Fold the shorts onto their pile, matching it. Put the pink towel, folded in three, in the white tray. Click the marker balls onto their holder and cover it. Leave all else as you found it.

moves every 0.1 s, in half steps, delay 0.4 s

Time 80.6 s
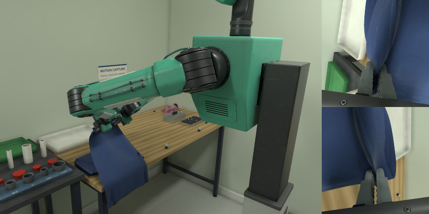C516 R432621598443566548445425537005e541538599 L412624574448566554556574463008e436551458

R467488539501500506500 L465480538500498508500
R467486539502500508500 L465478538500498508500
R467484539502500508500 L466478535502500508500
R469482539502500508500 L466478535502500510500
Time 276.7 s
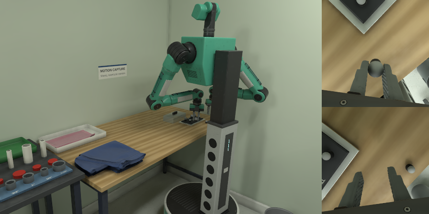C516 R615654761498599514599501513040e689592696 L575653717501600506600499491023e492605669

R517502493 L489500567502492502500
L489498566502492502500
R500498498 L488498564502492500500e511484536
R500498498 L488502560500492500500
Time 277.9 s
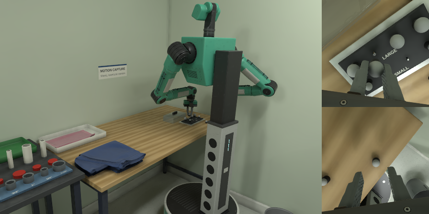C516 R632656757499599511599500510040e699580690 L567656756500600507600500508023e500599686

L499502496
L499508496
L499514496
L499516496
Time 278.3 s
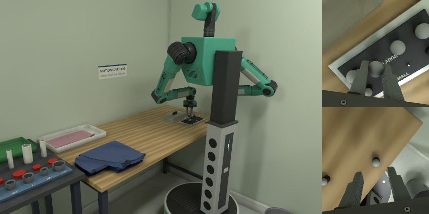C516 R632656757499599511599500510040e699580690 L566657757500600507600500509023e500599687

L500514498
L500510498
hold
hold
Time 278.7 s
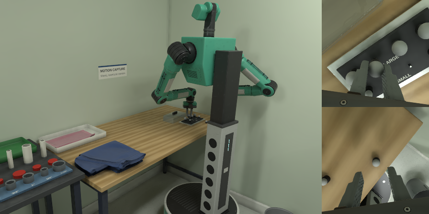C516 R632656757499599511599500510040e699580690 L566660757500600507600500509023e501599686

hold
hold
hold
L500504498
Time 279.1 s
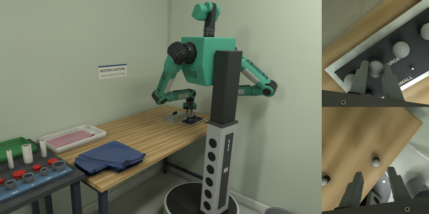C516 R632656757499599511599500510040e699580690 L566662757500600507600500509023e501600686

L500510498
L500512498
L500510498
L500512498
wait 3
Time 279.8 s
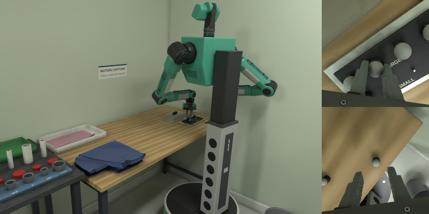C516 R632656757499599511599500510040e699580690 L566664757500600507600500509023e502600686

hold
hold
hold
hold
hold
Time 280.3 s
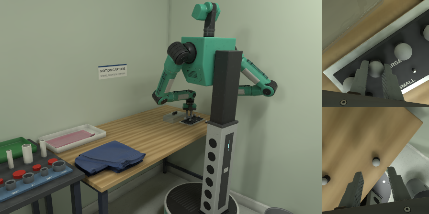C516 R632656757499599511599500510040e699580690 L566664757500600507600500509023e502600685

L500512498
hold
L500510498
hold
hold
L500502498
hold
hold
L500500498
L500498498
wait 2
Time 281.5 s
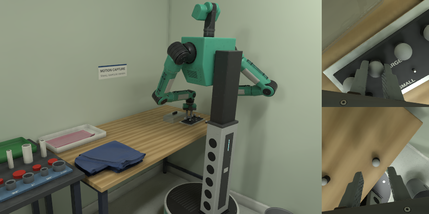C516 R632656757499599511599500510040e699580690 L566664757500600507600500509023e502600685

L502498498500498500511
hold
hold
hold
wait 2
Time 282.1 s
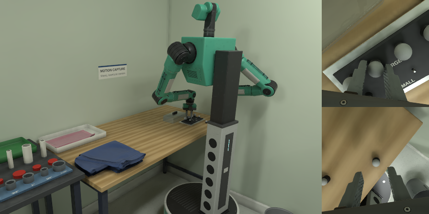C516 R632656757499599511599500510040e699580690 L566664757500600507600499509034e502600685

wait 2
R500504498 L500482498
R502510500 L497466496
R502516500 L497452496
R502522500498502500497 L495446495500502500503
R502526500 L480446490498512500500
R500526500 L462452485498520500500
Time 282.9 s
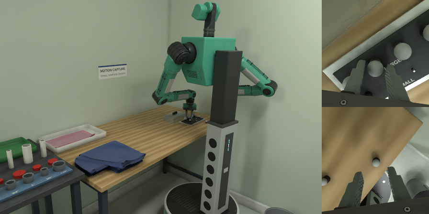C516 R632656757499599511599500510040e699580690 L566663757500600507600500509034e502600685

R500526498 L441460481498524500500
R500526498500500500496 L430464477498526500503e429474490
R500526498 L428470478496526501500
R500522498 L431476479496526501500
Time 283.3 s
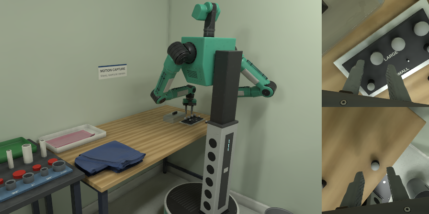C516 R632661757499600510600500509037e698582690 L564652756500600507600499506037e498598686

R502516498 L431478481496526501500
R502510498 L429480482498528500504
L429482480498528500500
R500500498502500500492 L427484480496526501500
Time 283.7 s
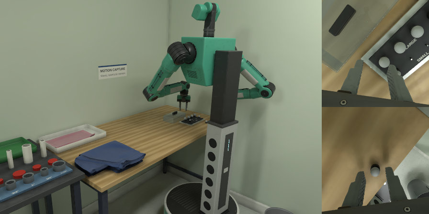C516 R632667758499600510600500509033e696584690 L551644752501600505599500487040e484593684

L431486479496526501500
R499498496500500500492 L432488479498526500500
L441490479498526502500
R500498498500500500493 L449492482498522502503
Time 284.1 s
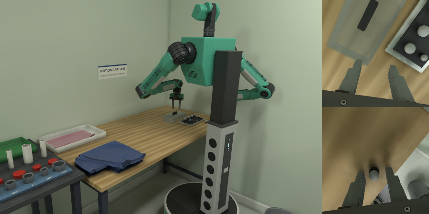C516 R632670758499600510600500509033e695585690 L536641748501600503594500467044e471588679

L462496483498516500500
L473498487498512500500e480482490
L486498493
L497498496
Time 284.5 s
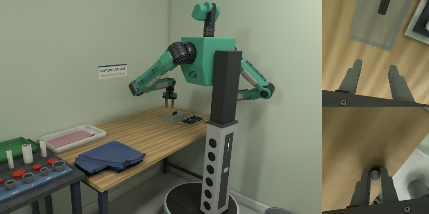C516 R632670757499599510600500509017e695585690 L521638745501600501586500449044e460582673

hold
hold
hold
hold
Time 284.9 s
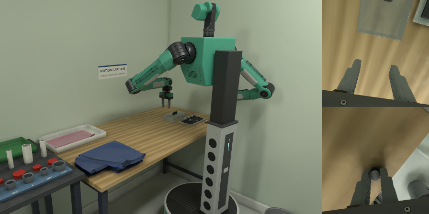C516 R632670758499599510600500509016e695585690 L515638742500600500581500442047e456578670

hold
R499482496
R495466497
R489456498
R481454496500498500500
R464460493
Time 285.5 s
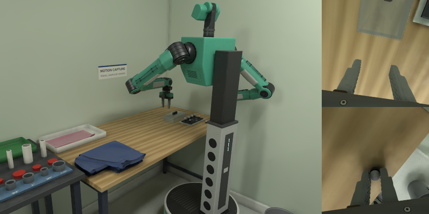C516 R632670758499599510600500509016e695585690 L515638742500600500581500442047e456578670

R445466491500496500500
R429474490
R418480488500496500500
R418486486
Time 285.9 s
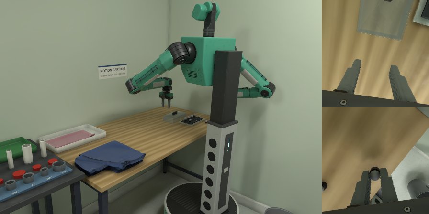C516 R630662757499599510600500510016e696583690 L515638742500600500581500442047e456578670

R422492487500498500500
R424496487500496500500
R426498486
R426498486500498500500
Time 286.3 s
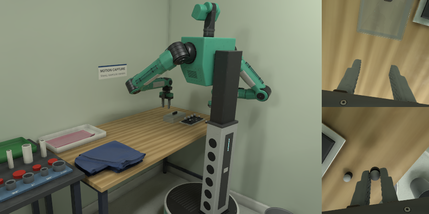C516 R615656756499599510599500512016e689591693 L515638742500600500581500442047e456578670

R425498485500498500500
R428498486500496500500
R430502486
R436510488500498502500
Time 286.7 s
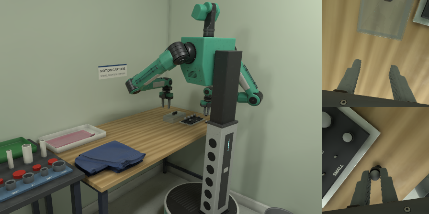C516 R599655753499599510599500514016e677602695 L515638742500600500581500442047e456578670

R447516490500498502500e458518513
R462516493
R474514495500498500500
R487508495
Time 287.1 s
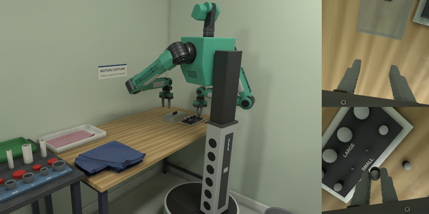C516 R583655750499600510599500516016e664609697 L515638742500600500581500442047e456578670

hold
hold
hold
hold
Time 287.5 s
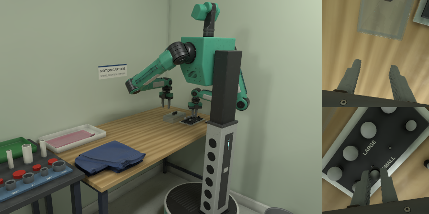C516 R574659749498599510598500518016e657612699 L515638742500600500581500442047e456578670

hold
R504500499
hold
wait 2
R500504500
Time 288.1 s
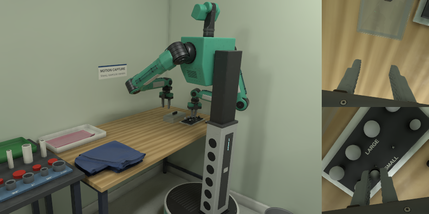C516 R573659749498599510598500518016e656612699 L515638742500600500581500442047e456578670

R500508500
R500512500
R498514500
R500512500
R502508500
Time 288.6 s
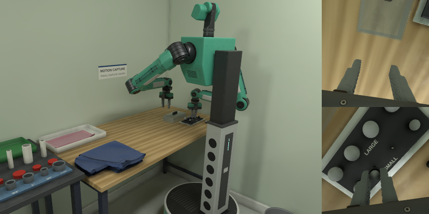C516 R573660749498599510598500518016e657612699 L515638742500600500581500442047e456578670

hold
R500500498
hold
hold
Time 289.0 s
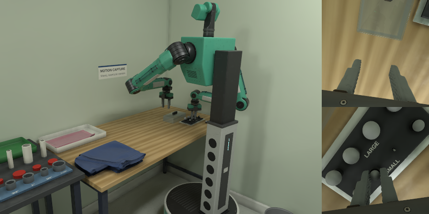C516 R573662749498599510598500518016e656612699 L515638742500600500581500442047e456578670

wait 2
R502502500
R502506500
R502508498
R502510498
R502508498
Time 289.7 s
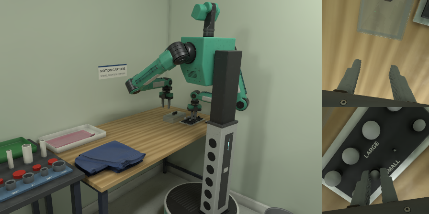C516 R573663749498599510598500518016e656612699 L515638742500600500581500442047e456578670

R502506500
R502508500
R502508500
hold
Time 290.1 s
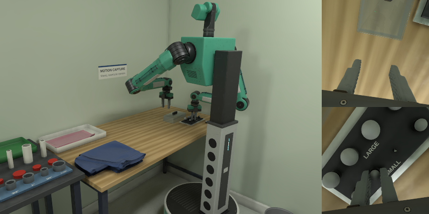C516 R573664749498599510598500518016e656612699 L515638742500600500581500442047e456578670

R502510500
hold
hold
hold
R502508500
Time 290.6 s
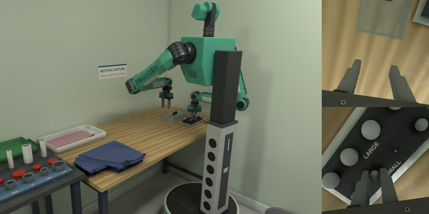C516 R573665749498599510598500518016e656612699 L515638742500600500581500442047e456578670

hold
R502508500
hold
hold
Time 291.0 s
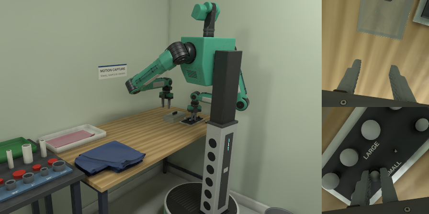C516 R573665749498599510598500518016e656612699 L515638742500600500581500442047e456578670

R502502500
hold
R502504500
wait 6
R502502500500500500510
R502500500500500500508
R502498498
R502496498
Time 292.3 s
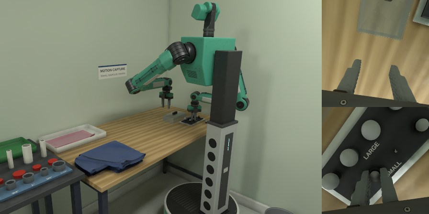C516 R573665749498599510598500518016e656612699 L515638742500600500581500442047e456578670

R502496498
R502494498500500500476
hold
hold
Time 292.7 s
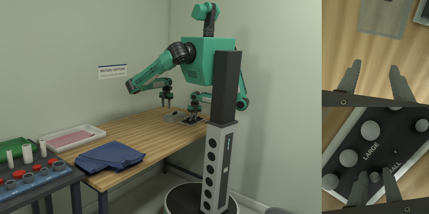C516 R573665749498599510598500518024e656612699 L515638742500600500581500442047e456578670

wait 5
R500502498
R500506498
R502510500
R502512500
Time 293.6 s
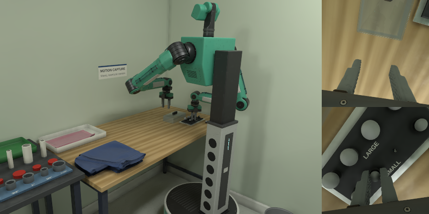C516 R573665749498599510598500518016e657612699 L515638742500600500581500442047e456578670

hold
hold
R502508498
hold
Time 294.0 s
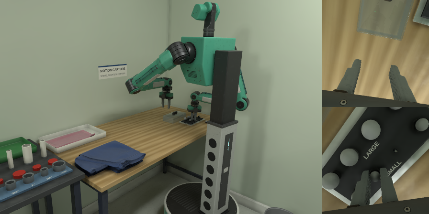C516 R573665749498599510598500518016e656612699 L515638742500600500581500442047e456578670

hold
R502510498
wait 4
R502500500
R502502498
R502500498
R502498498
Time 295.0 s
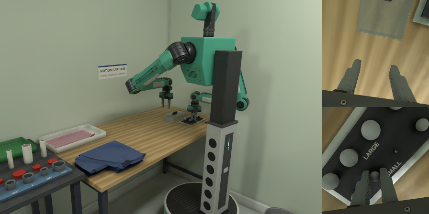C516 R573665749498599510598500518016e656612699 L515638742500600500581500442047e456578670

R502496498
hold
hold
R502494498
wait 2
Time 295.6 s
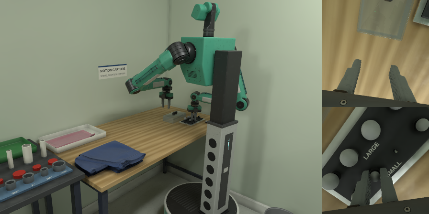C516 R573665749498599510598500518016e656612699 L515638742500600500581500442047e456578670

hold
hold
R500492498
R500490498
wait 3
R500496498
